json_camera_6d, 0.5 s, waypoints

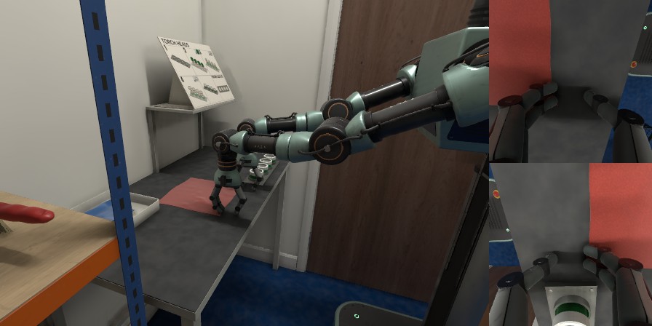R 11 94 1053, 0 94 33, -94 -11 32, 37, tips 0 -28 146, 12 27 146, -12 26 146. L -53 155 881, 0 95 32, 94 11 -32, 38, tips 0 28 146, 12 -27 146, -12 -27 146. Base. Camera 1216, 3 -94 -34
{"right": {"position": [0.011, 0.094, 1.053], "rotation": [-0.342, 0.311, -0.887, -0.940, -0.109, 0.324], "gripper": 0.037, "thumb": [0.000, -0.028, 0.146], "index": [0.012, 0.027, 0.146], "middle": [-0.012, 0.026, 0.146]}, "left": {"position": [-0.053, 0.155, 0.881], "rotation": [0.336, -0.307, 0.891, 0.942, 0.106, -0.319], "gripper": 0.038, "thumb": [0.000, 0.028, 0.146], "index": [0.012, -0.027, 0.146], "middle": [-0.012, -0.027, 0.146]}, "base": [0.000, 0.000, 0.000]}

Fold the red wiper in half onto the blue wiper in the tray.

{"right": {"position": [0.012, 0.077, 1.047], "rotation": [-0.341, 0.311, -0.887, -0.940, -0.105, 0.324], "gripper": 0.039, "thumb": [0.000, -0.028, 0.146], "index": [0.012, 0.027, 0.146], "middle": [-0.012, 0.028, 0.147]}, "left": {"position": [-0.053, 0.137, 0.875], "rotation": [0.337, -0.307, 0.890, 0.942, 0.103, -0.320], "gripper": 0.039, "thumb": [0.000, 0.028, 0.146], "index": [0.012, -0.028, 0.147], "middle": [-0.012, -0.028, 0.147]}, "base": [0.000, 0.000, 0.000]}
